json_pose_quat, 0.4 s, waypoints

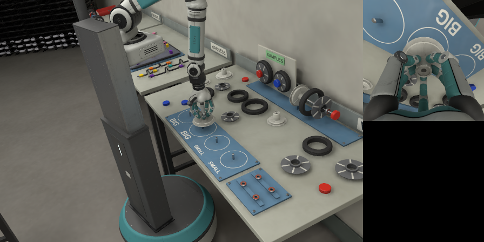R 218 -249 92, 0 0 -100, 56 83 0, 27, tips 0 -22 146, 21 -7 145, 13 18 145, -13 17 145, -20 -6 145. Base. Camera -636 -1384 957, 46 72 -53, 77 -61 -17
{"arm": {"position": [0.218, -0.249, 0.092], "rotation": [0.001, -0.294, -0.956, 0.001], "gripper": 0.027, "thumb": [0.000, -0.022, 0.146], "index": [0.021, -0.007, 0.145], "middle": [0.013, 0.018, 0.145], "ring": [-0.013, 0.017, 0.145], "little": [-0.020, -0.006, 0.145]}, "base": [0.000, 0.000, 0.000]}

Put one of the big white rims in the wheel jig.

{"arm": {"position": [0.212, -0.238, 0.083], "rotation": [0.002, -0.297, -0.955, 0.000], "gripper": 0.013, "thumb": [0.000, -0.005, 0.137], "index": [-0.001, 0.001, 0.132], "middle": [-0.001, -0.002, 0.131], "ring": [0.000, -0.001, 0.132], "little": [0.002, 0.000, 0.132]}}
